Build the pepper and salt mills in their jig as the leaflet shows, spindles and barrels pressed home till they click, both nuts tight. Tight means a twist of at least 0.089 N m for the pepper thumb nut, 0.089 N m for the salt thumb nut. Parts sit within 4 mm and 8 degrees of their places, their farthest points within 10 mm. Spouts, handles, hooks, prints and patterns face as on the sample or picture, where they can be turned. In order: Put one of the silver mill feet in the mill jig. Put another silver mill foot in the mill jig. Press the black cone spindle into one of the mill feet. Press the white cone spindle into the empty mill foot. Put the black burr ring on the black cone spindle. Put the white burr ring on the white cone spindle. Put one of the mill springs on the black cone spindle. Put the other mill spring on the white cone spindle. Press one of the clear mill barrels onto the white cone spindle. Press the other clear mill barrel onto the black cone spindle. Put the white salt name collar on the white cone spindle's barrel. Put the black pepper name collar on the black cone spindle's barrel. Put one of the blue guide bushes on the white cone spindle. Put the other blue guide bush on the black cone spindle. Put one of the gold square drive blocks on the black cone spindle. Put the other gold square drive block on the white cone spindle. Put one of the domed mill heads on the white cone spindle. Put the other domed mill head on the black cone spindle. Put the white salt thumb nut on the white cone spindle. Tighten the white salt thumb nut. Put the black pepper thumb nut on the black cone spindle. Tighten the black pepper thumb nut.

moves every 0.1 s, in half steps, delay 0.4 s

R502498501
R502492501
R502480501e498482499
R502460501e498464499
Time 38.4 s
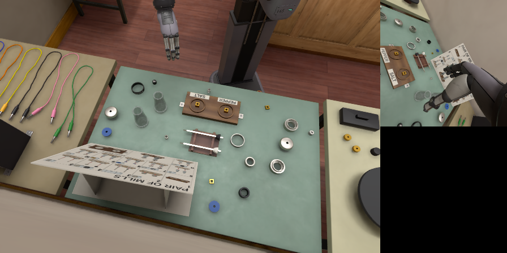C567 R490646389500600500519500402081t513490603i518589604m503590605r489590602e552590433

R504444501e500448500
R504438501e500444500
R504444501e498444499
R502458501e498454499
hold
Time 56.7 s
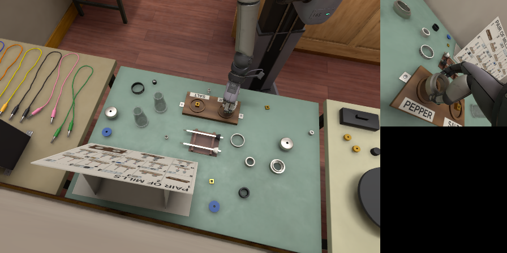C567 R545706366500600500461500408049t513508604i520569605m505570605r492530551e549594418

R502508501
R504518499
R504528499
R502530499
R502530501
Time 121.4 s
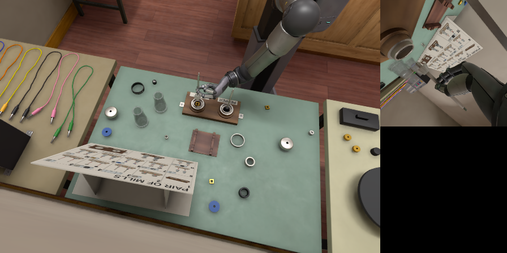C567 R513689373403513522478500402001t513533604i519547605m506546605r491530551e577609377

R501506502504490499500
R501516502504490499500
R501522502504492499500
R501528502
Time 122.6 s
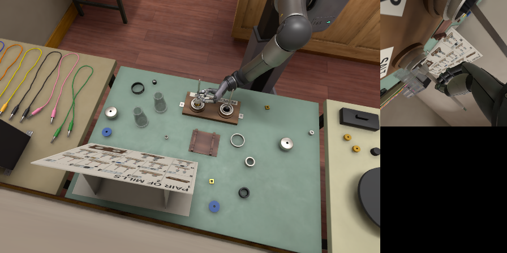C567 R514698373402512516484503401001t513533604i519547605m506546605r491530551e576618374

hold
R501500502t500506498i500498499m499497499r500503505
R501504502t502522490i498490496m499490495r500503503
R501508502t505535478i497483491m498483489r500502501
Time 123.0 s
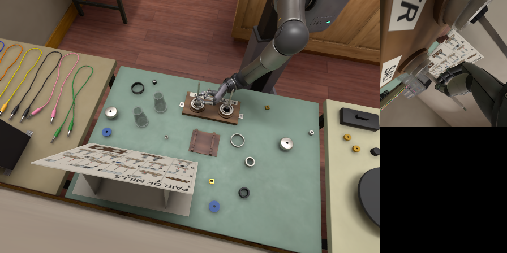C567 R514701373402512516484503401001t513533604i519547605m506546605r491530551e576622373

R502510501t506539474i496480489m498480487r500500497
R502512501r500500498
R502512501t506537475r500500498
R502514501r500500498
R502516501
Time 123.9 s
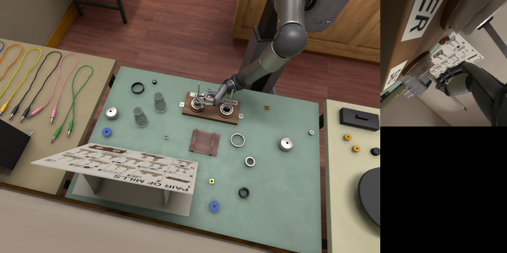C567 R514703373402511516484503401000t511534604i519546605m505546605r491533550e575624373

R499524502
R500516500
R500508500t513537474r500501499
R500500500t511537475
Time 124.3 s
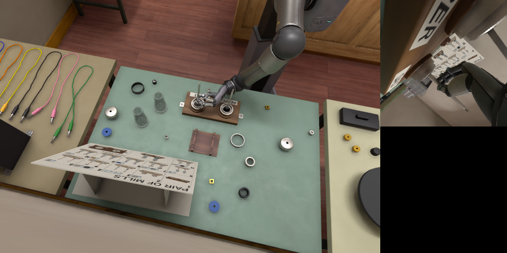C567 R514705373402511516484502401000t507534603i519546605m505546605r491534549e575627373

hold
hold
hold
R500498500
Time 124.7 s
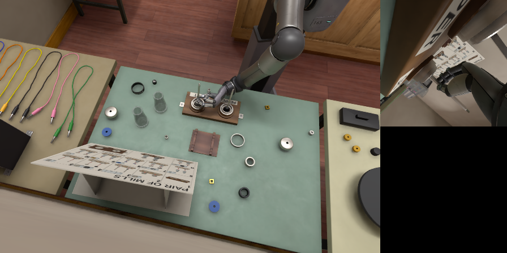C567 R514706373402511516484502401000t508534603i519546605m505546605r491535548e575628373

R500494500
hold
R502494501
hold
hold
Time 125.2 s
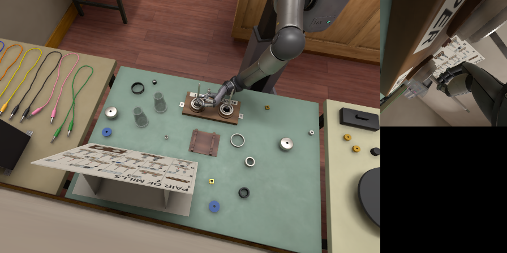C567 R514706373402512516484503401000t509534603i519546605m505546605r491535547e575627373

hold
Rt503521490i498490496m499490495
Rt499500500i500499500m500499500
Rt500499500i500501500m500501500
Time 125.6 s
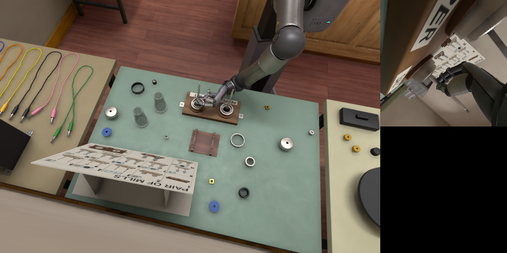C567 R514705373402512516484503401000t510534604i520546605m505546605r491535547e575626373

Rt500498500i500503500m500503500
R499498502t500498499i500504499m500504499
Rt501492500i500508500m500508500r500499502e493498502
Rt502489500i500508500m500508500r500499504
Rt502492501i500505501r500499505
Rr500499505
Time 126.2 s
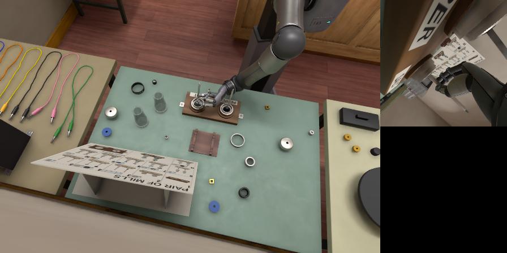C567 R514705373402512516484503401004t510531604i520548605m505548605r491535547e575626373

Rt501500500r500499504
Rr500500503
hold
hold
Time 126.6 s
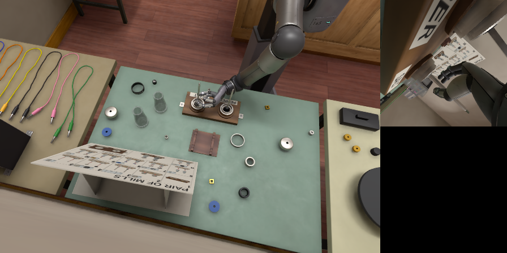C567 R514705373402512516484503401022t512522604i520556605m505556605r491534551e575626373

R523494499
R540486498498500499500i500501500
R546464501495502494500
R533440508491504487500
R517410513486508477500
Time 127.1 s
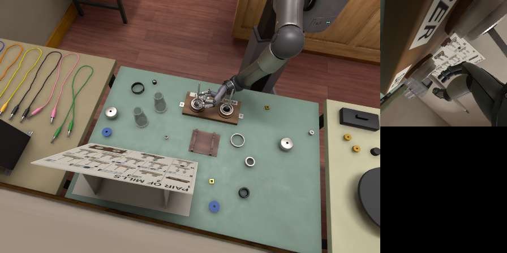C567 R514705373402512516484503401022t512522604i520556605m505557605r491534555e575626373

R508388515482510469500e490344568
R504382507479512466500
R504388501479510466500
R504412495483508472500
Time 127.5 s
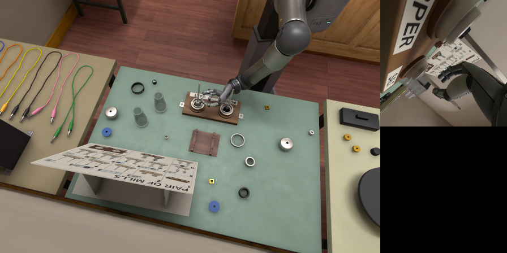C567 R519701373402515517484502401023t512522604i520557605m505557605r491534555e577620374

R504436493487506479500
R504464495
R501482496495502494500
hold
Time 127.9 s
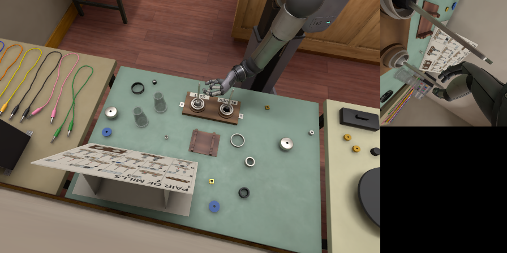C567 R520684375408533519478495403023t512522604i520557605m505557605r491534555e576595385

hold
hold
hold
Rt500496501i500504501m500497498
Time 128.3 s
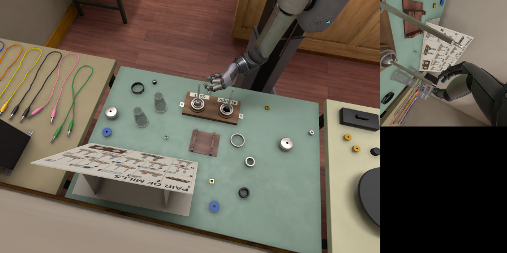C567 R521677374412543520475492404023t512522604i520557605m505557605r491534555e577585395

Rt500487502i498515502m499486488
Rt500476501i495525500m499479472
Rt500473498i494526497m500484463
Rt501479497i495517496m501495473
Rt500488497m501499487
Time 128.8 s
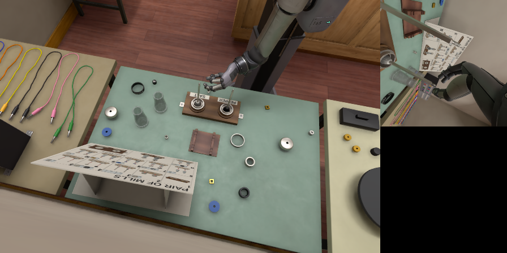C567 R520676374412543519475491404025t512520605i520560606m505555604r491534555e577584395

Rt500495499m500500495
Rm500500497
hold
R502496499t500509502i499492502m500500499
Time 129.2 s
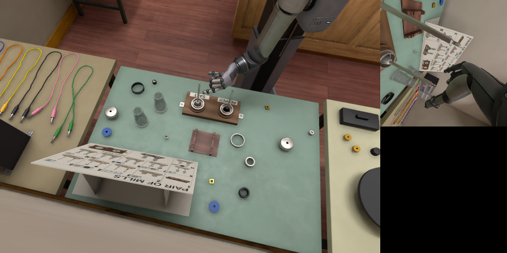C567 R520676374412543519475491404057t513492604i514587604m505537567r491534555e577584395

R505482491495502494500t500512502i499489502
R506464479491504487500t500514501i500490501
R508448459485508474500i500494500
R512440441481512467500t500501499i500496500e508448576
R515446423476512461500t500499499i500498500e513460560
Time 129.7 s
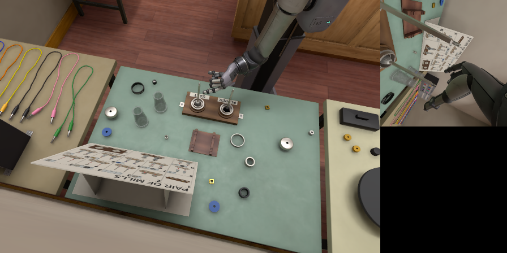C567 R521676373412543519475491404055t513493604i513585605m505537563r491534555e577584395

R520458412475512459500t501510500i501487500m500500499r500500499e524478530
R522474406473512458500t500502500i500498500m500500499r501500500e521492506
R525488403473512458500t501513500i501488500m500500499r500500499
R525502405473512458500t500497500i500505500m500500501r500500501
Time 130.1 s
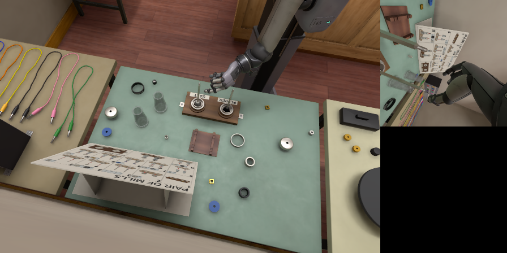C567 R522669367419556520468488406040t513503605i512576605m505536563r491534555e579578403

R524512409473512458500m500500501
R523520411473512458500
R524526413473512458500t499497500
R526530416473512458500
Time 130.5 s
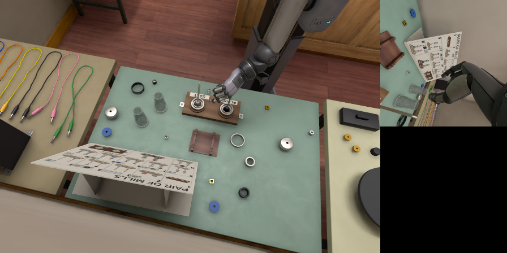C567 R526666352436575515459483411028t513511605i513567606m505536562r492534555e582575407

R525534418475512459500
R524538420475512459500
R524544422475512459500
R526548422473512458500
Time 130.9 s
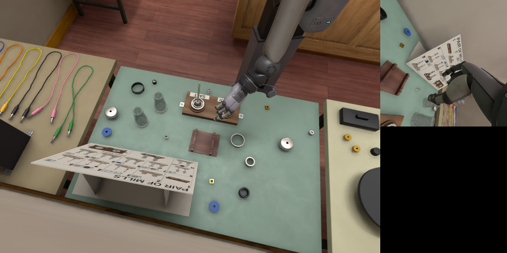C567 R530670337456590507448481417037t513506605i513573605m505536563r492534556e578578402

R528550423473512458500
R528554423473512458500
R530558423473512458500
R530564421473512458500
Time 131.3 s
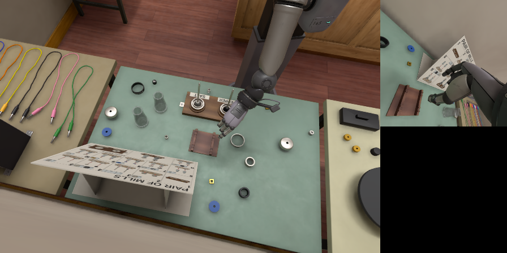C567 R534677324478597496438483423037t512505605i513573605m505536563r492534556e572585397

R533568420473512458500
R536576417473512458500e462602461
R538582415473512458500e465614462
R538586417476512461500e479624460
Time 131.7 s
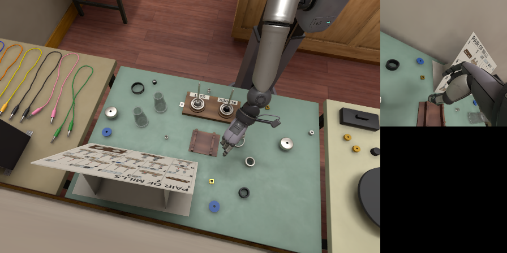C567 R539686311500599483430488430037t512505605i513573605m505536563r492534556e565594391

R536584423479512466500e501618461
R531570438486508479500e519598464
R527552454
R519530472
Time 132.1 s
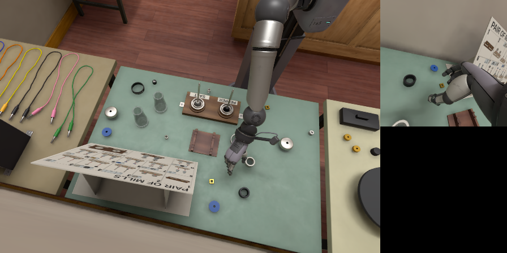C567 R546698297521593469424495436037t512505605i513573605m505536563r492534556e559609384

hold
hold
hold
hold
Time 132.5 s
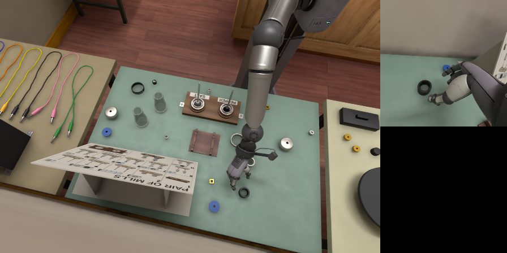C567 R550709286530587461420500439037t512505605i513573605m505536563r492534556e561625378

R511514493
R517530484
R523542480
R521544479498500499500
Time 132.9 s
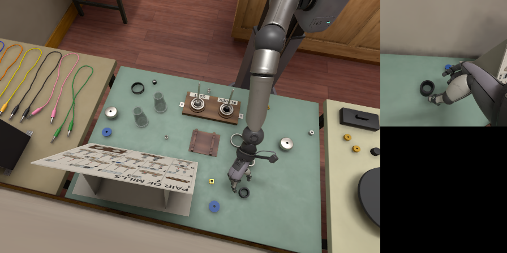C567 R551711285530587460420500439037t512505605i513573605m505536563r492534556e563628377

R518536482
R512528487
hold
hold
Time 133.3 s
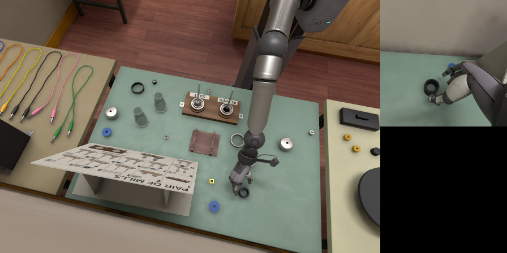C567 R553715283530587461421500439037t512505605i513573605m505536563r492534556e566633375

hold
hold
hold
R501498502
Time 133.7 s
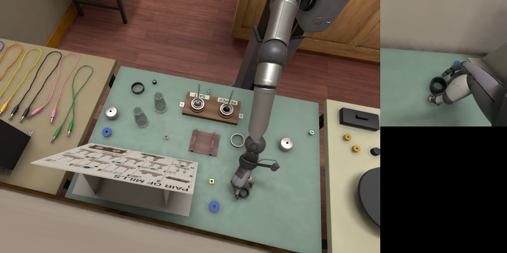C567 R555720280530586460421500439037t512505605i513573605m505536563r492534556e569640374

hold
R501498504
hold
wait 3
Rt500503500i500496500
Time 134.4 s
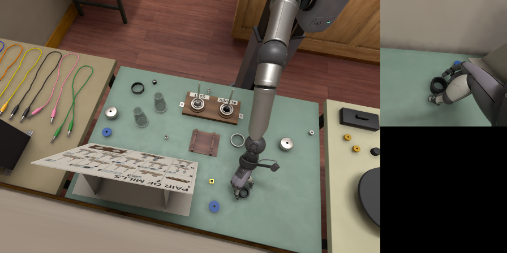C567 R555720280530586460421500439037t512505605i513573605m505536563r492534556e569641374

Rt500504500i500495500
hold
Rt500504500i499495500
Ri499495500
Rt500503500i500495500
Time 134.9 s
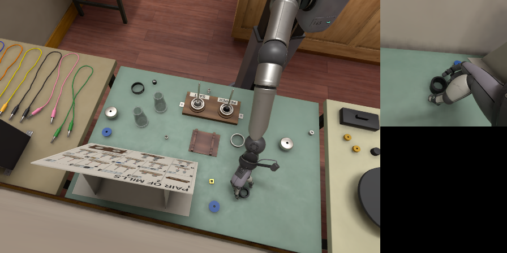C567 R555720281530586460421500439035t512507605i513572605m505536563r492534556e569641374

Rt500504500i500495500
Rt500504500i500494500
Rt500504500i500494500
Rt500504500i500497500
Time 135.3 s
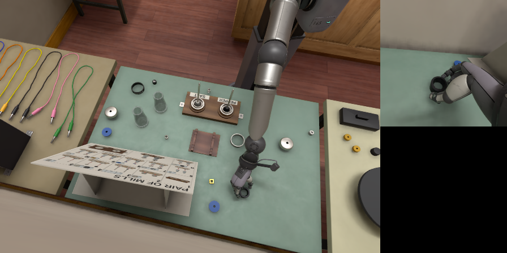C567 R555720281530586460421500439028t513511605i512566605m505536563r492534556e569641374

Rt500504499i501496499m500500499r500500499
Rt500508499i501492498m500500498r500500498
Rt501511498i502488497m500500497r500500497
Rm500500497
Rt501513498i501488498m500500497r500500498
